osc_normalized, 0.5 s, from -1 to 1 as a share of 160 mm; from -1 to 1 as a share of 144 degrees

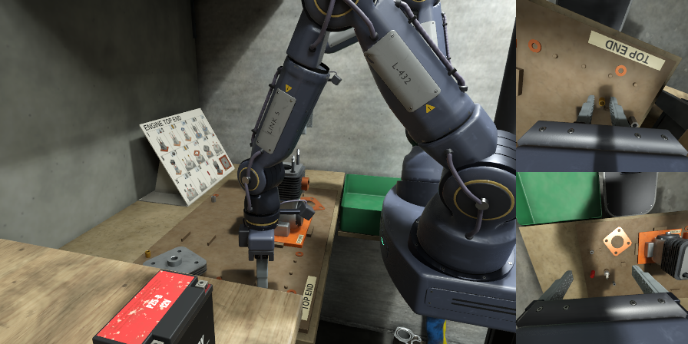R 410 -292 1051, 0 0 -100, 0 100 0, 110. L 410 193 828, 0 0 -100, -26 97 0, 28. Base. Camera 242 742 1242, 29 -91 -31, -95 -30 -1

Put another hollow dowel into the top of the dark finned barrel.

[0.000, 0.000, 0.000, 0.000, 0.000, 0.000, -1.00, 0.000, 0.002, 0.003, 0.000, 0.000, 0.000, 1.00, 0.000, 0.000, 0.000]
